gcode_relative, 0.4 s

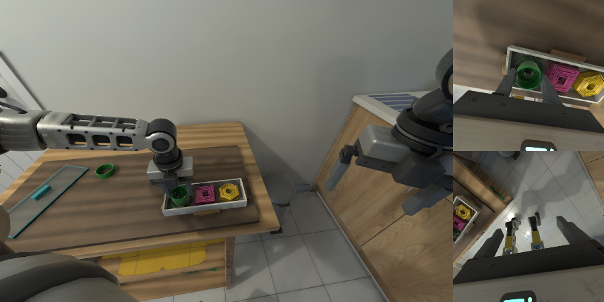R 378 -129 1039, 0 0 -100, 0 -100 0, 110. L 334 284 868, 0 0 -100, 52 -85 0, 50. Base. Camera 117 34 1293, 69 30 -66, 40 -92 0

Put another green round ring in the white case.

T2 G91 G1 X0.1 Y0.5 Z-17.5 A0.0 B0.0 C0.0 S44.4
